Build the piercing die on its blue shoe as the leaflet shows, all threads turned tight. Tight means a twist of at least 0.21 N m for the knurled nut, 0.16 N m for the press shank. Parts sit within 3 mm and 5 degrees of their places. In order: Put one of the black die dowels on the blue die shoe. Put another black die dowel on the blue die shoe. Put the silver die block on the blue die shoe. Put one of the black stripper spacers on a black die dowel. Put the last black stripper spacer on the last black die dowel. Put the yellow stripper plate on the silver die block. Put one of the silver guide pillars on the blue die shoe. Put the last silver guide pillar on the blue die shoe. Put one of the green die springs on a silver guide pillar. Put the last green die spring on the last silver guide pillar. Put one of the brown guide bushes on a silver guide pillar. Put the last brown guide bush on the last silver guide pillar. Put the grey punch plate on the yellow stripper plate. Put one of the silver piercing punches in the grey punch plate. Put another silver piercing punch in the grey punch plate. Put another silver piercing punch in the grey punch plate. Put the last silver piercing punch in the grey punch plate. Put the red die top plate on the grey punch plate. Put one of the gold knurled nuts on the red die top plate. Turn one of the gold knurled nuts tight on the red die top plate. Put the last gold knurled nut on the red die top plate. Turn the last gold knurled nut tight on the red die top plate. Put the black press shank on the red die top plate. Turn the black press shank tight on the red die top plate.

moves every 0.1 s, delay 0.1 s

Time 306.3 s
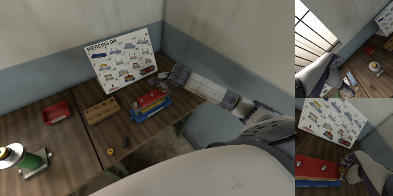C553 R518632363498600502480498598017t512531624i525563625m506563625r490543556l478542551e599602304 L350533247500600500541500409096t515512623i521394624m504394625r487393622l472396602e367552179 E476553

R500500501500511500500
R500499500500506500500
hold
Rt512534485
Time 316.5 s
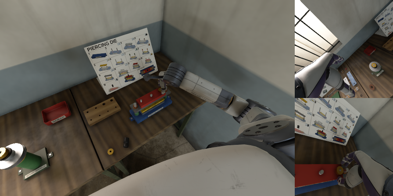C553 R518629363499600502495498600042t514518624i524575626m506574626r490540566l479539559e595603307 L350534247500600500541500409096t515512623i521394624m504394625r487393622l472396602e367552179 E476553

Rt501501501
hold
Rt500502500i500498500m501498499
R500500500500496500500t500504499m500497499
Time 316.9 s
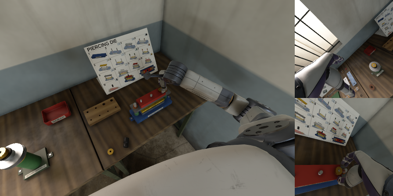C553 R518628363499600501495498600040t515519625i523574625m506574626r490540566l479539559e595602307 L350534247500600500541500409096t515512623i521394624m504394625r487393622l472396602e367552179 E476553

R499500500501491500500t500501500i500499500m500498500
R499500500501485500500t500505500i500498500m500498500
R499500500500481500500t500499500i501500500m501500500
R500500500500479500500t500499500m500501500
